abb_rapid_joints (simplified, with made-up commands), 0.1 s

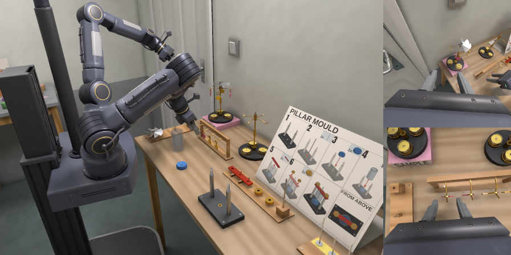R joints -12 65 37 100 86 -55 93, 469 90 75, 42 8 -91, 18 -98 0, 45. L joints 32 8 -1 97 38 45 94, 508 396 308, 68 -32 -66, -43 -90 0, 50. Torso joints 535. Camera 123 -1080 699, 24 86 -45, 95 -30 -6
T_ROB_R: MoveAbsJ [-11.9,64.5,36.8,100.4,86.4,-55.3,93.0], v10, fine, tool0;
T_ROB_R: g_MoveTo 45.5;
T_ROB_L: MoveAbsJ [32.0,8.5,-0.9,96.9,37.6,45.2,93.7], v10, fine, tool0;
T_ROB_L: g_MoveTo 50.0;
Set_torso [534.7];

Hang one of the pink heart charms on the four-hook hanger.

T_ROB_R: MoveAbsJ [-11.6,66.5,35.9,97.3,86.1,-54.4,91.0], v150, fine, tool0;
